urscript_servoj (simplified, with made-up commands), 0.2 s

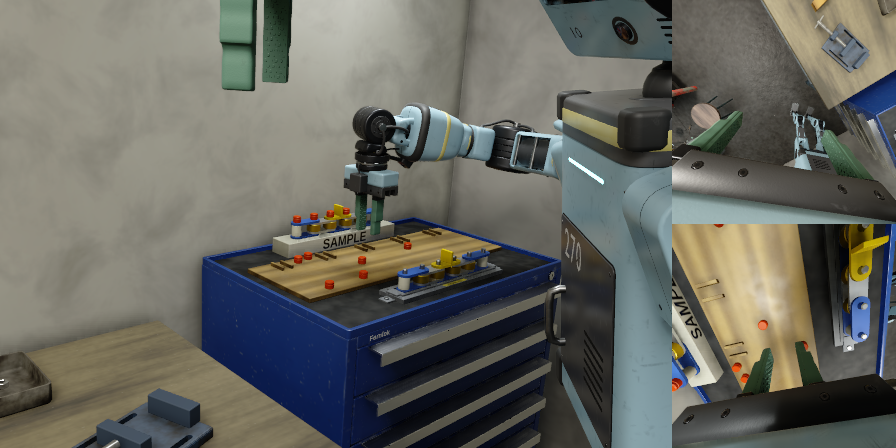R joints 73 77 -58 104 -94 99 -23, 389 -467 1065, -1 0 -100, -74 67 1, 32. L joints -19 146 40 67 136 -106 16, 439 362 1399, 0 0 -100, 0 -100 0, 110. Torso joints 516. Base. Camera 331 850 1418, 9 -96 -26, -99 -11 6
right: servoj([1.2689, 1.3375, -1.0156, 1.8135, -1.6322, 1.7301, -0.3941])
right: rq_move(181)
left: servoj([-0.3364, 2.5485, 0.7006, 1.1611, 2.3662, -1.8467, 0.2816])
left: rq_move(0)
set_torso([0.516])
set_base([0.000, 0.000, 0.0000])

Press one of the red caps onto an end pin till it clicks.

right: servoj([1.3154, 1.1445, -1.0274, 1.5407, -1.7387, 1.7530, -0.5066])
left: servoj([-0.3352, 2.5478, 0.7009, 1.1616, 2.3667, -1.8473, 0.2820])
set_base([0.000, 0.000, 0.0002])
